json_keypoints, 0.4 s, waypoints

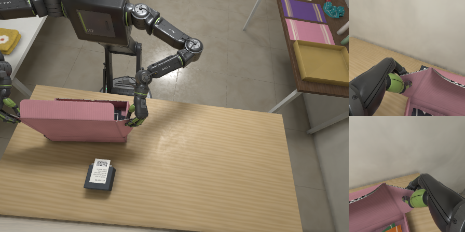R 613 -242 247, 38 60 -70, 87 -49 5, 0, tips 14 41 124, 20 53 125, 4 55 126, -12 57 122, -28 51 109. L 574 227 244, 46 -56 -69, -79 -61 -4, 0, tips 15 -38 124, 22 -50 125, 4 -52 126, -13 -53 123, -27 -49 109. Base. Camera 910 390 1082, -43 5 -90, -8 99 10
{"right": {"points": [567.1, -314.4, 331.1, 604.5, -237.0, 246.6, 621.8, -246.9, 247.7], "thumb": [14.2, 41.2, 124.4], "index": [20.3, 53.4, 124.7], "middle": [4.3, 55.1, 125.5], "ring": [-12.0, 56.8, 122.3], "little": [-27.7, 51.2, 109.0]}, "left": {"points": [519.3, 294.1, 327.3, 566.5, 221.3, 243.7, 582.3, 233.4, 244.5], "thumb": [14.7, -38.4, 124.3], "index": [21.5, -50.2, 125.4], "middle": [4.4, -52.2, 125.8], "ring": [-13.1, -53.3, 122.6], "little": [-27.2, -48.6, 109.0]}, "base": [0.0, 0.0, 0.000]}

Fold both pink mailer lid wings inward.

{"right": {"points": [547.3, -304.8, 330.5, 594.5, -232.6, 246.5, 610.4, -244.7, 247.4], "thumb": [18.1, 63.3, 115.3], "index": [20.3, 44.3, 121.7], "middle": [4.1, 48.4, 122.6], "ring": [-11.2, 48.4, 118.7]}, "left": {"points": [507.0, 284.9, 325.7, 561.7, 216.8, 242.8, 576.1, 230.7, 243.3], "thumb": [18.2, -61.1, 114.6], "index": [19.7, -37.7, 119.9], "middle": [4.6, -47.7, 123.6], "ring": [-12.1, -45.6, 119.4], "little": [-27.2, -48.5, 109.0]}, "base": [0.1, 0.1, 0.000]}
